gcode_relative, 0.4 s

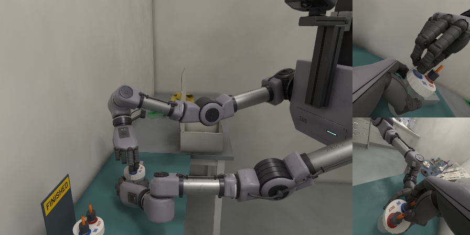R 668 -166 144, 0 0 -100, -6 100 0, 26, tips 15 27 125, 22 68 125, 5 68 126, -11 40 66, -27 37 59. L 659 -180 73, -27 -92 -27, -96 28 -1, 56, tips 15 -13 124, 24 -84 125, 5 -85 125, -14 -84 121, -34 -77 109. Base. Camera 732 624 594, -25 -91 -33, -96 27 0

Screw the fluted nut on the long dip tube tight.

T1 G91 G1 X-1.4 Y-0.2 Z0.9 A0.1 B0.1 C4.1 S25.8
T2 G91 G1 X0.0 Y0.0 Z0.0 A0.0 B0.0 C0.0 S41.0
T2 M100 (middle) 0.0 0.1 0.9
